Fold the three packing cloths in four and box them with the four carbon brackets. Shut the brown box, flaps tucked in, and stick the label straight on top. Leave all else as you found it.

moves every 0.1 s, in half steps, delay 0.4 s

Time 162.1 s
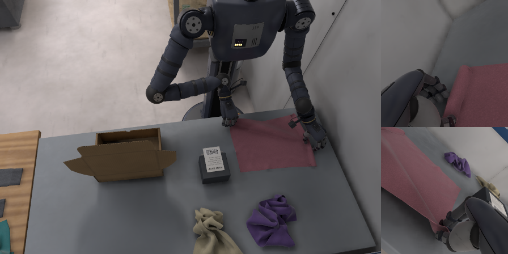C561 R558793420505599484530483406000t517542624i522552626m507547625r487547622l473549609e469747431 L652794392510599488433516572032t515477624i521430625m504430625r488429621l472427609e639767494

L518500500t500499500i500501500r500502500l500502500
L517500502t500503501i500499501
L515500501m500500501
L515502501t499507502i500497501m500497501r500493500l501493500
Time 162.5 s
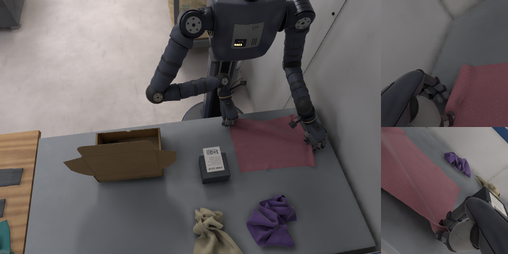C561 R558793420505599484530483406000t517542624i522552626m507547625r487547622l473549609e469747431 L653794392511599488433516572024t516471623i521433625m504432625r488435621l472433609e639767495

L518502500t499507501
L517502502t499507501
L517504502t498506501i500499500m500499500l500498500
L517502502
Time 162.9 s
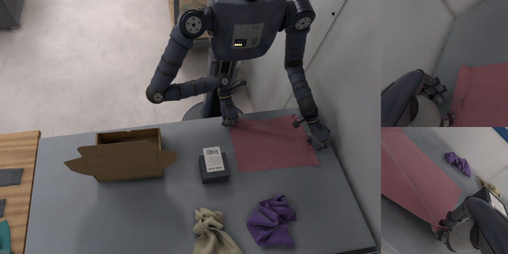C561 R558793420505599484530483406000t517542624i522552626m507547625r487547622l473549609e469747431 L657794392511599488433516572023t516471623i521433625m504433625r488437621l472435609e641766495

L519502503
L517504502
Lt498500500
Lt498499500
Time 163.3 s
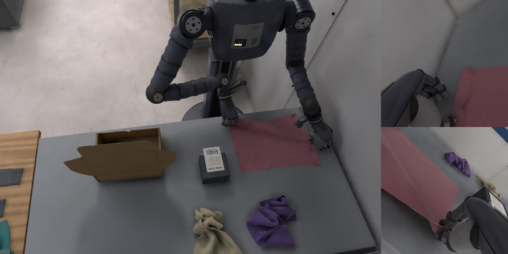C561 R558793420506599484530483406000t517542624i522552626m507547625r487547622l473549609e469747431 L660794392510599488433516572032t516477624i521430626m504430625r488430621l473428609e643765495

L502504501t498498500
Lt498498499
L500500500500500500500t498497499
L501494498502502501500t498497499
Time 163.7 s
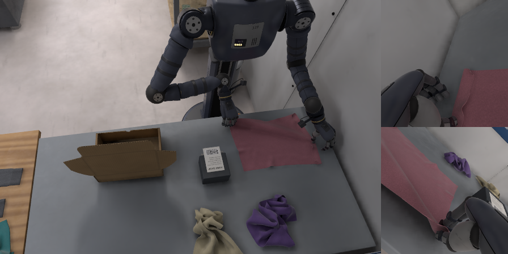C561 R558793420505599484530483406000t517542624i522552626m507547625r487547622l473549609e469747431 L663794392510599488433516572035t516480625i521430626m504430625r488430621l473428609e644765495

L503486499
L500474500504504502500t500499500
L497464501505506503500t501500500
L493456501507508504500
L490454502507510504500t501500500
L487454505506512505500
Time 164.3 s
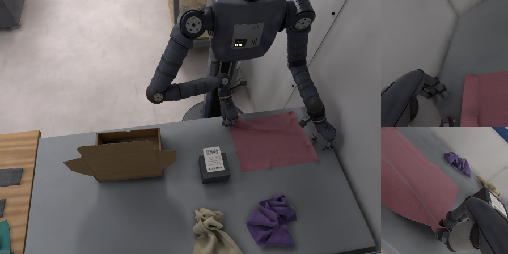C561 R558793420505599484530483406000t517542624i522552626m507547625r487547622l473549609e469747431 L663793392510599489433515573031t513476624i521430626m504430625r488430621l473428609e645765495

L484454506505514504500
L483456507505514504500
L481456506505512503500
L481454506505512503500
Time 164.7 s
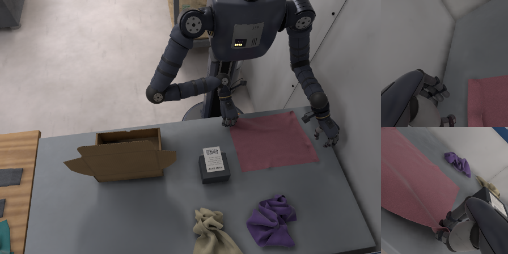C561 R558793420505599484530483406000t517542624i522552626m507547625r487547622l473549609e469747431 L662784393507600493437510577031t514476624i521430626m504430625r488430621l473428609e649764492

L482456505505512503500
L487460505505510504500
L487468505505510504500
L489476504
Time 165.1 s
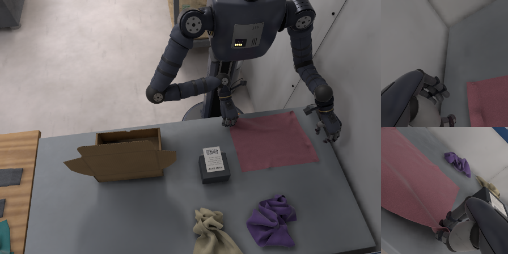C561 R558793420505599484530483406000t517542624i522552626m507547625r487547622l473549609e469747431 L658774394504600496445506583031t515476624i521430626m504430625r488430621l473428609e652762489

L495484502502504501500
L497492501
hold
hold
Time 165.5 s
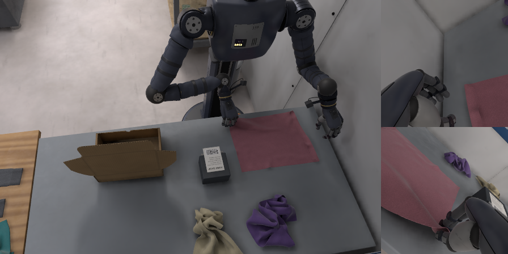C561 R558793420505599484530483406000t517542624i522552626m507547625r487547622l473549609e469747431 L654766395501600499452501587031t515476624i521430626m504430625r488430621l473428609e654761484

R498500504t502531484i497480491m498492495r500501500l499501500
R497500505498500499500t500517492i498491496m497501498r500508500l498508501
R497500505t498493499i499509500m497515501r499518501l498516501
R497500505t498480500i501518499m498520501r500519500l499521500
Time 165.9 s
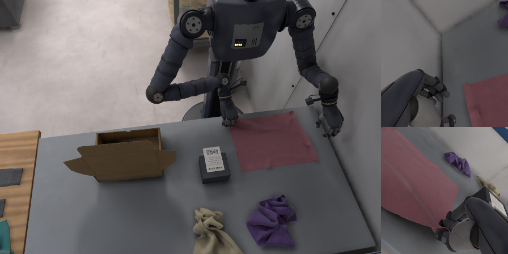C561 R558793420505599484530483406000t517542624i522552626m507547625r487547622l473549609e469747431 L654764396501600500453501588031t515476624i521430626m504430625r488430621l473428609e655760483

R497500505t498476501i499518499m499523501r500519500l501514500
R497500505t499483501r501511499l501507499
Rt500494500i499505499l502505499
R501498503m500501500
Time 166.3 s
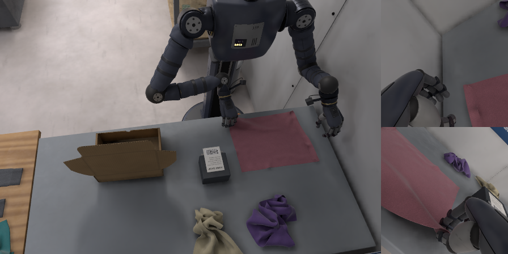C561 R558793421506598483530482406000t516541623i521557626m505554625r487558622l471560610e469747431 L654764396501600500453501588031t515476624i521430626m504430625r488430621l473428609e655760483

Rt500501500i500499500
R500500500
Rl500501500
hold
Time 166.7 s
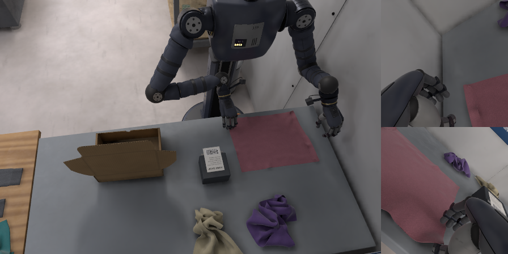C561 R558793422506598483530482406037t515521624i521573625m504573625r488573622l472572609e469747432 L654764396501600500453501588031t515476624i521430626m504430625r488430621l473428609e655760483

hold
R499488502 L489496499500502500500t500502500i500498500m500498500r500498500l500498500
R497476501502498501500 L474492498500506500500
R496462500504496502500 L458490499500508500500m500498500
R496452498504496502500 L445488500501510503500
R499446493504494502500e502480474 L434488499501516503500
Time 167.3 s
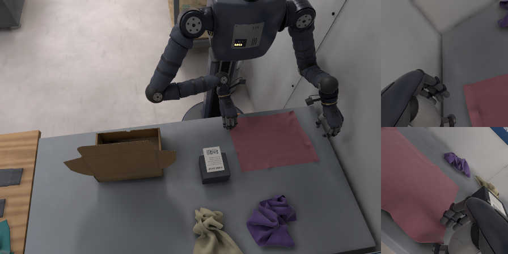C561 R558793422506598483530482406035t515522624i521572625m504572625r488573622l473575609e469748432 L654764396501600500453501588031t515476624i521430626m504430625r488430621l473428609e655760483

R499442484505490503500e499474466 L427490500500520500500
R501444476505488503500e495468464 L423496502500522500500e487504485
R503446470505486503500 L422498504500526500500
R505452471504488502500 L428498505500524500500
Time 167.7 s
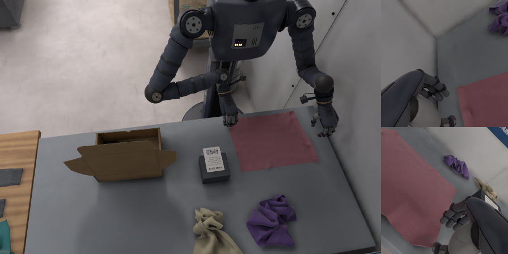C561 R557785422505599485532484407035t515522624i521572625m504572625r488573622l473575609e468746430 L646762396500600500458500591035t514478624i521428626m504428625r488428622l473426609e653761480

R506460474504490502500 L437500505499522502500
R504476482502494501500 L451500505501516503500
L467500504502512501500
L484498501500506500500
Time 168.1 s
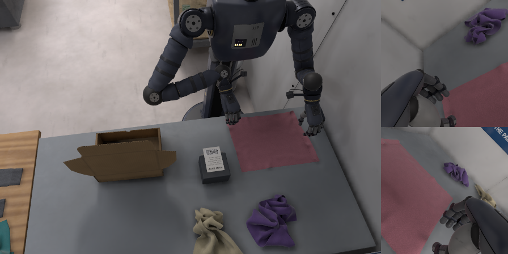C561 R557775418505599489539488409035t515522624i521572625m504572625r488573622l473575609e467739423 L632761396500600500471500596035t514478624i521428626m504428625r488428622l473426609e650762477

hold
L499500502
hold
hold
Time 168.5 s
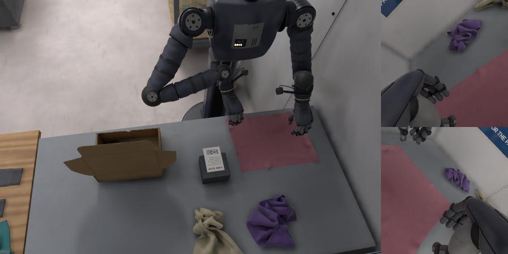C561 R558768414504600491545490411035t515522624i521572625m504572625r488573622l473575609e467736420 L619761397500600500485500599035t514478624i521428626m504428625r488428622l473426609e647763475

hold
B496500500
B485500500
B469500499
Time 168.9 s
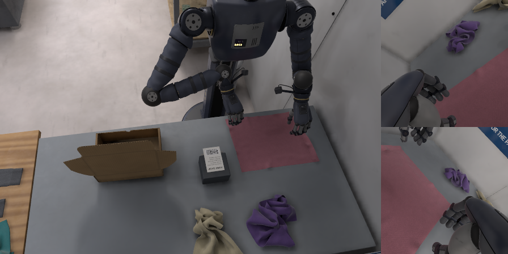C561 R558768414504599491545490411035t515522624i521572625m504572625r488573622l473575609e467736420 L618761397500600500486500599035t514478624i521428626m504428625r488428622l473426609e647763475

B456500498
B447500498
B445500498
B448500499
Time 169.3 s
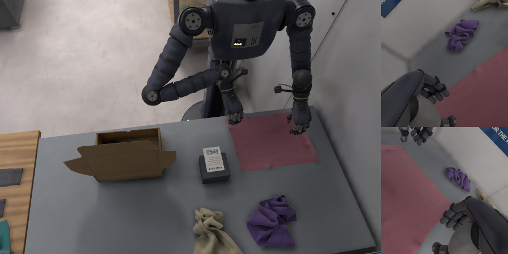C561 R558768417504600492545491411035t515522624i521572625m504572625r488573622l473575609e467736422 L618761400500600501486499599035t514478624i521428626m504428625r488428622l473426609e646763477

B458500499
B472500499
B487500499
B497500495
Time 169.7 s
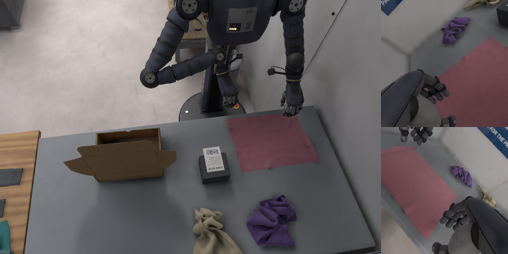C561 R554768440504599491545490411035t515522624i521572625m504572625r488573622l473575609e463736443 L614760424500600500487500599035t514478624i521428626m504428625r488428622l473426609e643763498

B501500487
L500502496 B501500476
L497498501 B500500466
R497498505 B500500456
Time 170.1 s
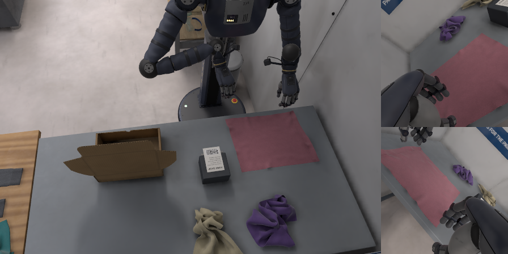C561 R552768450504599490544489411035t515522624i521572625m504572625r488573622l473575609e461736456 L612760433500600500487500599035t514478624i521428626m504428625r488428622l473426609e641763510

R496500503 B500500447
B500500439
L499502497 B500500432
B500500427
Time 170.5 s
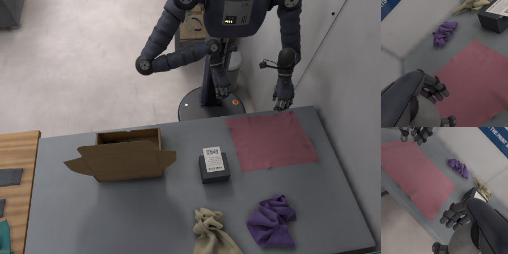C561 R547768449504600491539490408035t515522624i521572625m504572625r488573622l473575609e456736462 L606761429500600500493500600035t514478624i521428626m504428625r488428622l473426609e639763504

B500500423
L497498501 B500500420
B500500418
L500500500 B500500418
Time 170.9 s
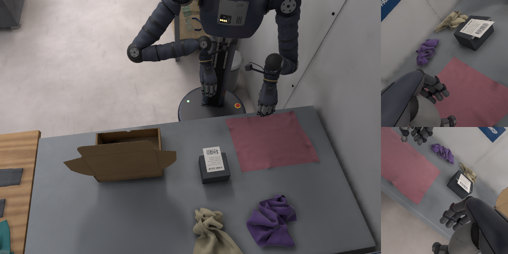C561 R530768453502600490519490402035t515522624i521572625m504572625r488573622l473575609e445736480 L583761420500600500514500599035t514478624i521428626m504428625r488428622l473426609e633763490

B500500419
B500500422
B500500426
B500500431
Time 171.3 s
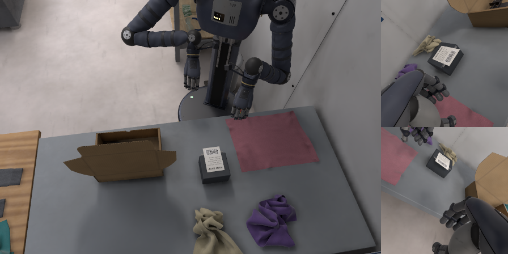C561 R511768461499599490496490401035t515522624i521572625m504572625r488573622l473575609e435736507 L555761417500600500537500593035t514478624i521428626m504428625r488428622l473426609e620763473

B500500437
B500500445
B500500453
L503500499 B500500462
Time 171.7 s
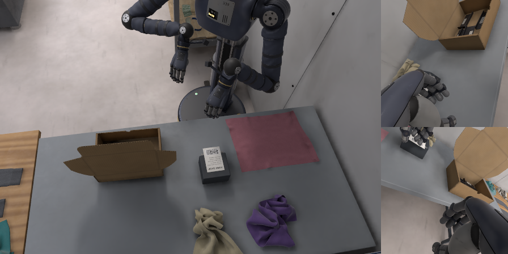C561 R496768473497599490473490404035t515522624i521572625m504572625r488573622l473575609e432736535 L528761420500600500557500582035t514478624i521428626m504428625r488428622l473426609e604763459

B500500472
B500500483
R502500496 L503500499
B507500499
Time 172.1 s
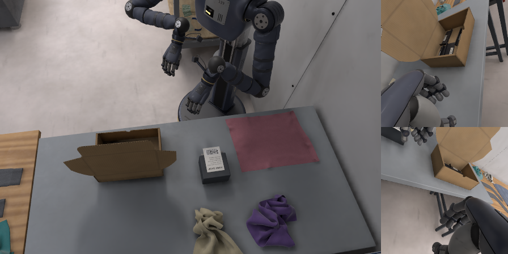C561 R487768482496599491460490409035t515522624i521572625m504572625r488573622l473575609e434736556 L512761425500600500568500574035t514478624i521428626m504428625r488428622l473426609e591763452

B520500501
B535500501
R492504494 B547500501
B556500501
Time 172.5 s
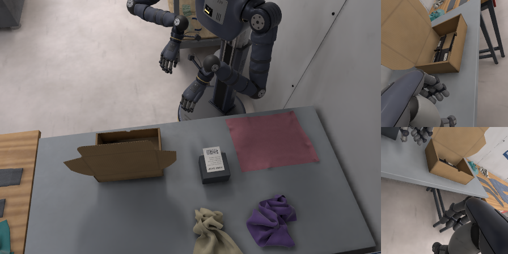C561 R484768486495599491455490411035t515522624i521572625m504572625r488573622l473575609e436736563 L506761427500600500572500569035t514478624i521428626m504428625r488428622l473426609e586763450

B561500501
B561500500
B557500500
B549500500
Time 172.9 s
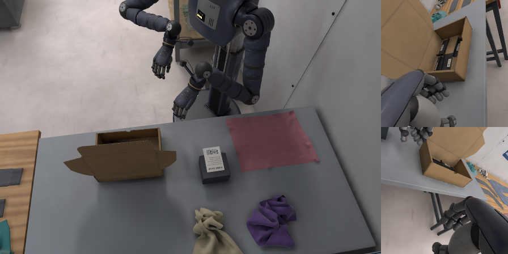C561 R473768474495599491455490411035t515522624i521572625m504572625r488573622l473575609e426736553 L495761416500600500572500569035t514478624i521428626m504428625r488428622l473426609e577763441

B538500500
B524500500
B510500501
B501500506
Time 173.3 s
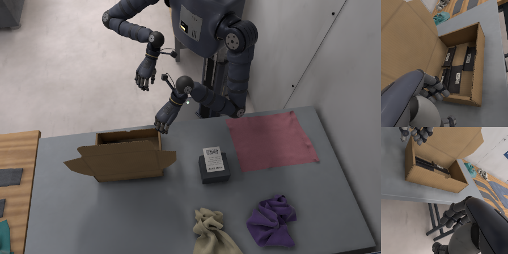C561 R457768458495600491455490411035t515522624i521572625m504572625r488573622l473575609e408736535 L479761400500600500572500569035t514478624i521428626m504428625r488428622l473426609e559763423

B499500515
B499500526
L500502496 B500500536
R500500496 B500500546
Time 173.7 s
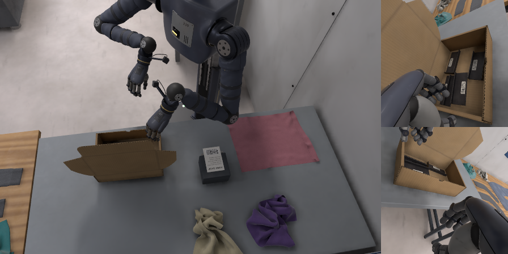C561 R449768450496600491455490411035t515522624i521572625m504572625r488573622l473575609e400736527 L471761391500600500572499570035t514478624i521428626m504428625r488428622l473426609e551763415

B500500555
R504498500500498500500 B500500563
B500500569
L503500499 B500500574
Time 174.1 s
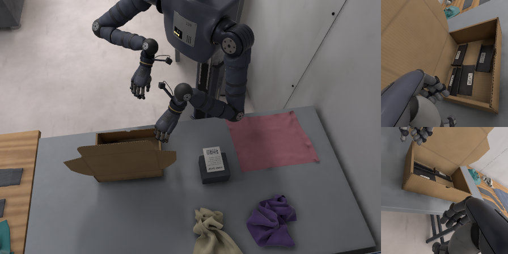C561 R454768445496599491463490408035t515522624i521572625m504572625r488573622l473575609e399736519 L481761388500600500566500576035t514478624i521428626m504428625r488428622l473426609e557763418

B500500578
B500500581
B500500582
B500500582
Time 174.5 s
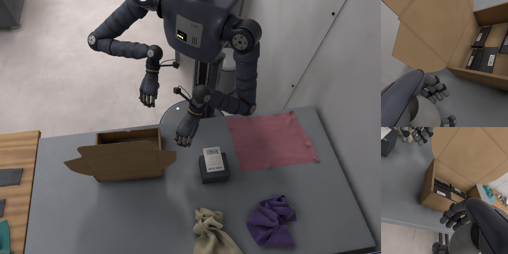C561 R466768433498599490482490402035t515522624i521572625m504572625r488573622l473575609e397736497 L503761383500600500550500587035t514478624i521428626m504428625r488428622l473426609e571763426

R500500500 B500500580
B500500577
B500500573
B500500568
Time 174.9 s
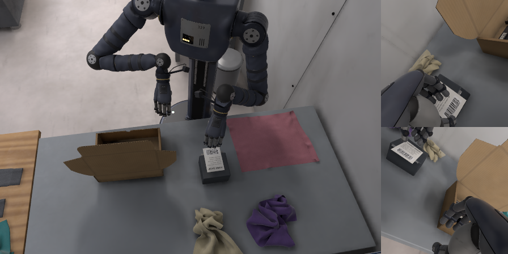C561 R483768422500600490505490401035t515522624i521572625m504572625r488573622l473575609e401736469 L531761383500600500528500596035t514478624i521428626m504428625r488428622l473426609e587763440

B500500561
B500500552
R497500501 L498500499 B500500543
B500500534
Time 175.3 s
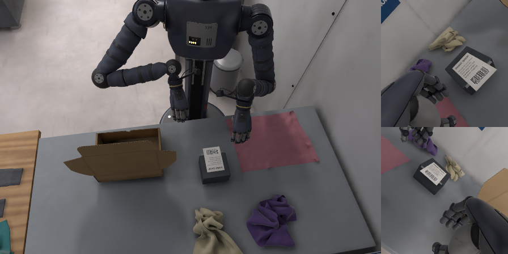C561 R501768416503600490528490404035t515522624i521572625m504572625r488573622l473575609e411736442 L557761388500600500506500600035t514478624i521428626m504428625r488428622l473426609e599763457

B500500524
L497500501 B500500513
R497500501500502500500 L496500498
hold
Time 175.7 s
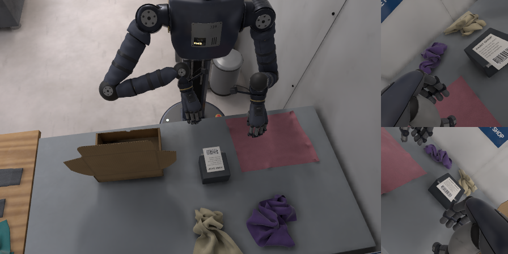C561 R514768415504600491541490409035t515522624i521572625m504572625r488573622l473575609e422736426 L573761395500600500491500600035t514478624i521428626m504428625r488428622l473426609e605763471

L498498499
hold
hold
hold
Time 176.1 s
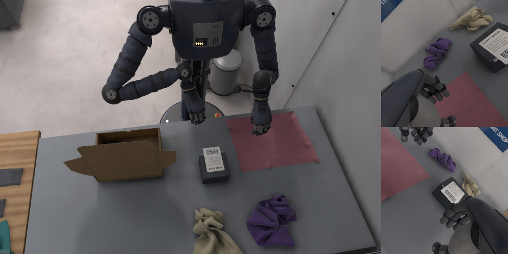C561 R516768415504600491544490411035t515522624i521572625m504572625r488573622l473575609e425736422 L576761397500600500488500599035t514478624i521428626m504428625r488428622l473426609e606763475

R504502502500498500500r500499500l500499500 L500502496500504500500
R510502503500494500500 L500504491500510500500
R516504503502490501500 L500506487500516500500
R521506503501486503500 L500510482500520500500
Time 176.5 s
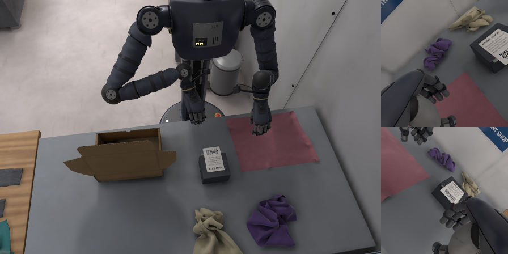C561 R516768415504600491544490411035t515522624i521572625m504572625r488573622l473575609e425736422 L576761397500600500488500599035t514478624i521428626m504428625r488428622l473426609e606763474

R527508504501482503500 L500512478500524500500
R530506506502482501500 L499512475500528500500
R530506506502482501500 L500514473499530502500
R530508506502480501500 L500514473499530502500
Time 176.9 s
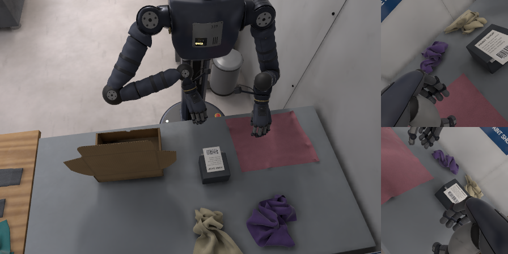C561 R518769415504600492548491413035t515522624i521572625m504572625r488572621l473574609e426736421 L576762395500600500496500600035t514478624i521428626m504428625r488428622l473426609e607762474

R530508506504480502500 L500514473500530500500
R531508504504480502500 L498514472500530500500
R531508504502480501500e520492483 L498514472499530502500
R530508506502480501500 L499514475499530502500
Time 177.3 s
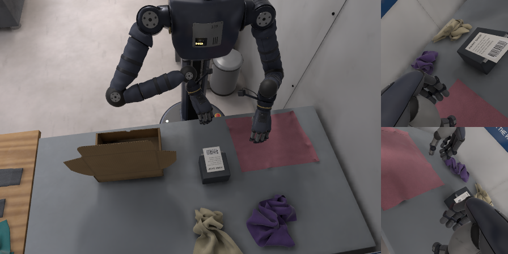C561 R525770416504600493560492420035t515522624i521572625m504572625r488572621l473574609e430736419 L576765389500600500517500599035t514478624i521428626m504428625r488428622l473426609e611760472

R532508507502480501500 L499512475498528499500
R530508506502480501500 L499514475498528499500
R530508506502480501500 L500514473500530500500
R530506506501482503500 L500512473499530502500
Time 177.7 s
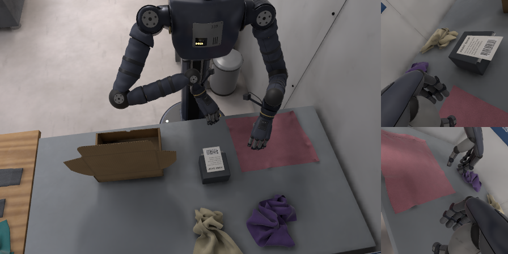C561 R531772418503600496571495430035t515522624i521572625m504572625r488572621l473574609e434735416 L575768383500600501539500592035t514478624i521428626m504428625r488428622l473426609e614758469

R529506505501482503500 L498512477499530502500
R524508505504480502500 L498512481500530500500
R520508505504480502500 L498510481500530500500
R520508505502480501500 L498512481500528500500
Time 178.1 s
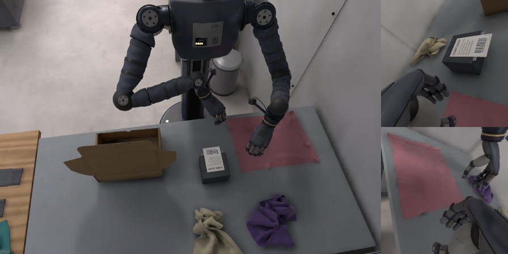C561 R538774419502600497581497441035t515522624i521572625m504572625r488572621l473574609e438735413 L575770378500600500558500582035t514478624i521428626m504428625r488428622l473426609e617755464

R520508505502480501500 L499514484500528500500
R524512505502480501500e519488485 L499516484500530500500
R536522509502476501500 L498528477500528500500
R548534512500472500500 L497542470499526502500
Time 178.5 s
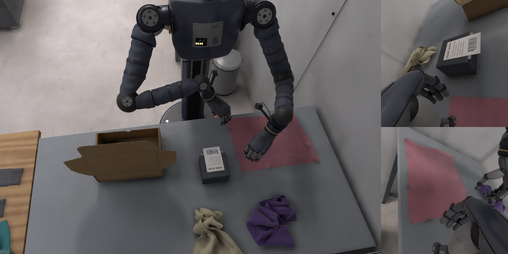C561 R543776420501600499588499453035t515522624i521572625m504572625r488572621l473574609e443733410 L575773373500600500574500567035t514478624i521428626m504428625r488428622l473426609e618752458

R549542513501472498500 L495550473499526502500
R543546512501472498500 L494552481500524500500
R532542511500474500500 L495546487500522500500
R524534510500476500500 L495536491498520499500
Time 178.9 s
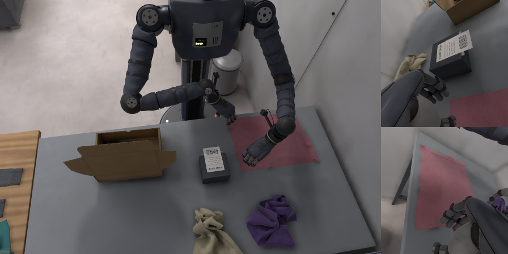C561 R550780422499600500595501469035t515522624i521572625m504572625r488572621l473574609e447732407 L574778369500600500587500550035t514478624i521428626m504428625r488428622l473426609e617749452

R519526507501482498500 L498526495498514499500
R513518504501488498500 L498518495500510500500
R508510502 L499510497
R502502501
